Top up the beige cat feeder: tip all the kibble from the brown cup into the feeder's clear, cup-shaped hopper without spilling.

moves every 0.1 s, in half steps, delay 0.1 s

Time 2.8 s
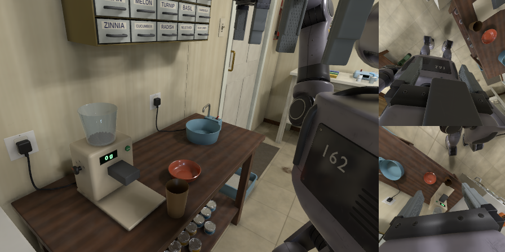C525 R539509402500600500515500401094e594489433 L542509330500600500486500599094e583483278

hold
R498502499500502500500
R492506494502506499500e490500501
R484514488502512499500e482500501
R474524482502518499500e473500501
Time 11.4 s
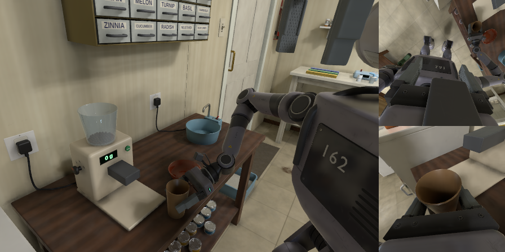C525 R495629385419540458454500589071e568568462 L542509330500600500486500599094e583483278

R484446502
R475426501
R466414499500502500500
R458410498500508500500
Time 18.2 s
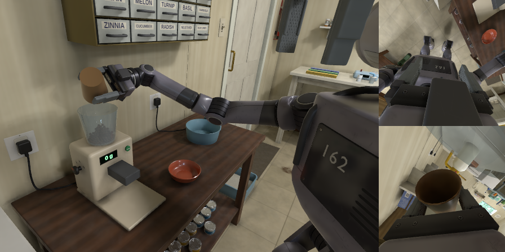C525 R433547404437503422557570457071e534572438 L542509330500600500486500599094e583482278

R499502498502500501500
R501502498507500502500
R502502493516500504500
R504504491523500506500
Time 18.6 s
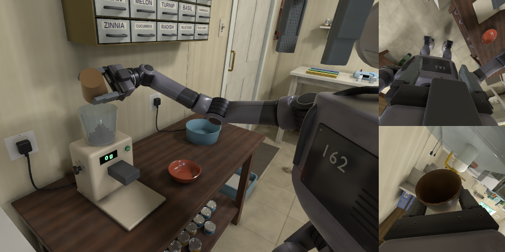C525 R433547403437505422556572459071e534572438 L542509330500600500486500599094e583482278

R505506488528500511500
R504508486532500512500
R504508486534500511500
R504508486534500511500e503482512
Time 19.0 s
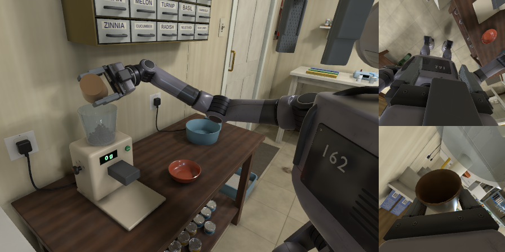C525 R434549400436517425550583477071e534569439 L542509330500600500486500599094e583482278

R505506488535500513500
R504506491535500513500
R503506489534500511500
R504506491534500511500
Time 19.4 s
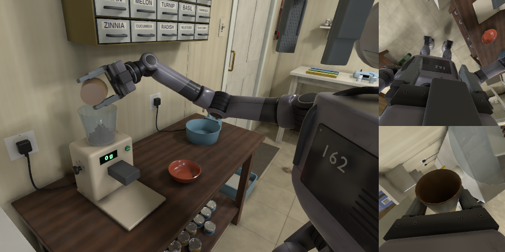C525 R435550397434533433541591504071e534566441 L542509330500600500486500599094e583483278

R502504493534500511500
R502506493535500513500
R502504493535500513500
R502504493534500511500
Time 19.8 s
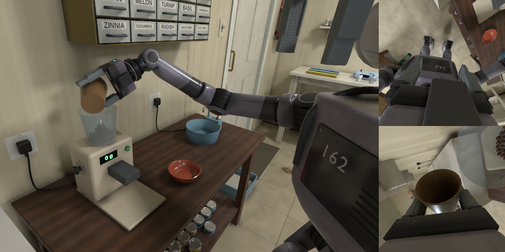C525 R435551396431542442534591525071e534564442 L542509330500600500486500599094e583483278

R504504491534500511500
R505504488534500511500
R505506490534500511500
R509508489534500511500
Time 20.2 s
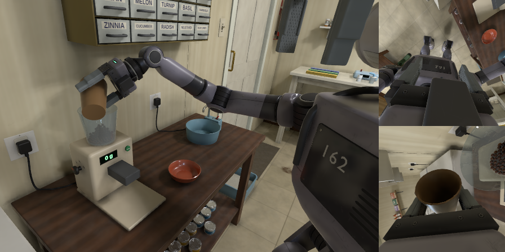C525 R436552394427550454526583549071e534562442 L542509330500600500486500599094e583483278

R515514487534500511500
R521518486535498513500
R529524485535496513500
R535530486534494511500
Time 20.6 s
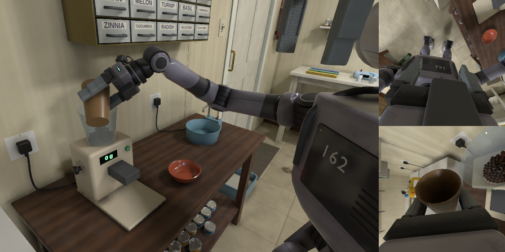C525 R440556391422554468519569570071e536562444 L542509330500600500486500599094e583483278

R542538486532492512500
R549542488532490512500
R553546489530486512500
R553548489530482512500
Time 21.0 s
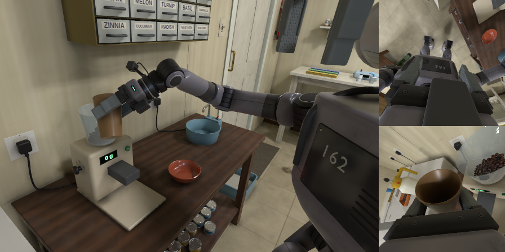C525 R451566388418553477506548588071e542563449 L542509330500600500486500599094e583483278

R554552491529482513500
R552552493527482513500
R552554493527480515500
R552554493525480516500
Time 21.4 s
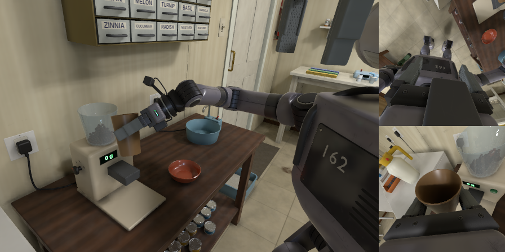C525 R463577386416549476489527596071e551564455 L542509330500600500486500599094e583483278

R552556493524480518500
R553558495524478518500
R557566496521476517500
R562574499516476514500
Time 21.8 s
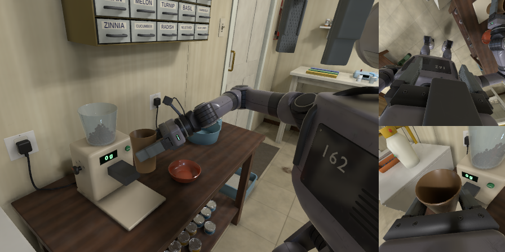C525 R473589385414543472473509596071e562563461 L542509330500600500486500599094e583483278

R561580501509478510500
R557586502504478505500
R553592504502482501500
R547594503502488499500
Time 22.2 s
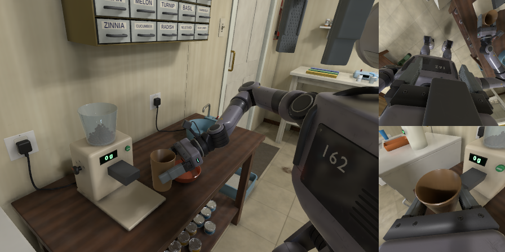C525 R486607385417540460457501590071e570562464 L542509330500600500486500599094e583483278

R536586502
R529576498
R520556498
R512540499e492516494
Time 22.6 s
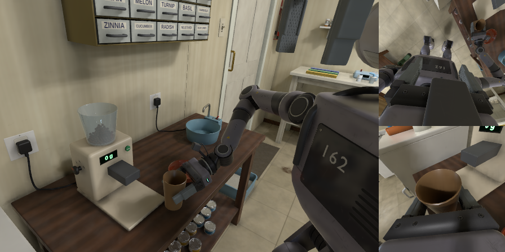C525 R494625385419540457453500588071e570568463 L542509330500600500486500599094e583483278

R506526498e492512494
R501516498
R502510501
hold
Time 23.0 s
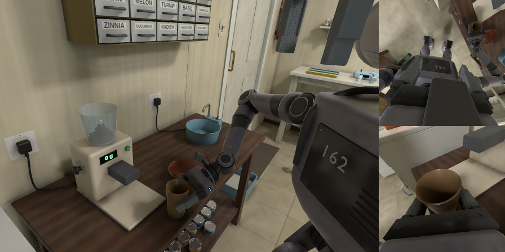C525 R495630385419540457454500589071e569570462 L542508330500600500486500599094e583483278

hold
R500502500500500500523
hold
hold
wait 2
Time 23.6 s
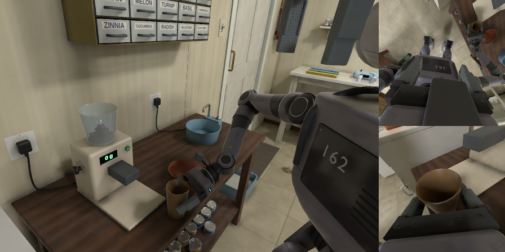C525 R495631385419540457454500589094e569570462 L542509330500600500486500599094e583483278

hold
R502500501
R509498504
R517496510
R532494518
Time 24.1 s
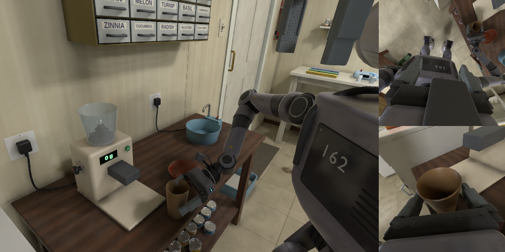C525 R497630386419540457454500589094e570569463 L542509330500600500486500599094e583483278

R547490526
R556484530
R559478531
R564466534
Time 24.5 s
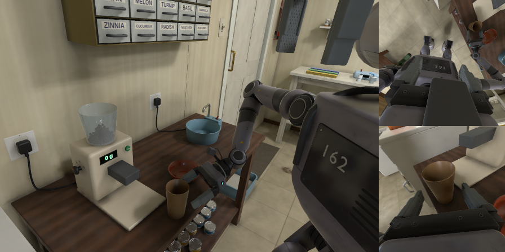C525 R509627392419540457454500589094e575558466 L542509330500600500486500599094e583483278

R564454534
R554450528
R539452520
R525464514
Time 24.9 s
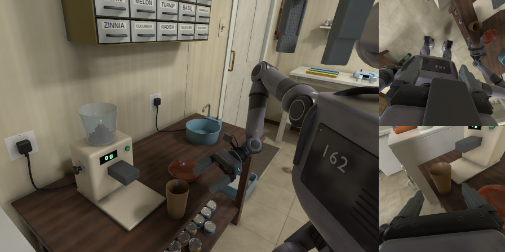C525 R521616399419540457453500589094e579539465 L542509330500600500486500599094e583483278

R513478509
R504490505
hold
hold
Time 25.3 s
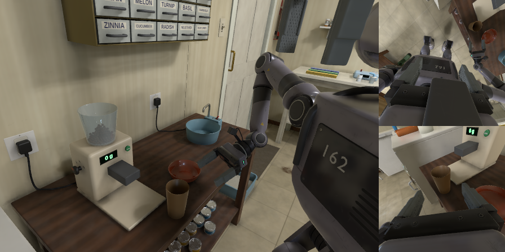C525 R523613400419540457453500589094e580534464 L542509330500600500486500599094e583483278

hold
hold
hold
hold
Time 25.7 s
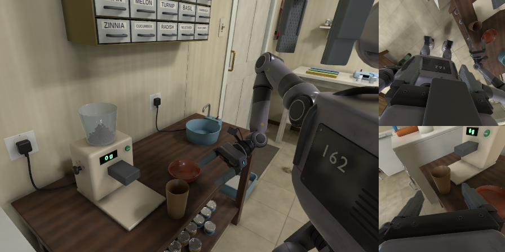C525 R523613400419540457453500588094e580534464 L542509330500600500486500599094e583483278

hold
hold
hold
hold
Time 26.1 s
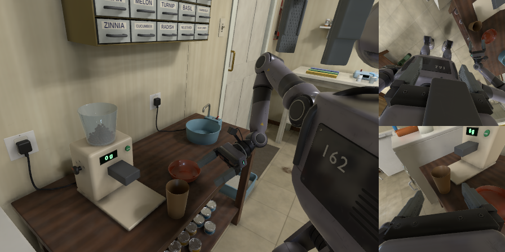C525 R523613400419540457453500588094e580534464 L542509330500600500486500599094e583483278

done
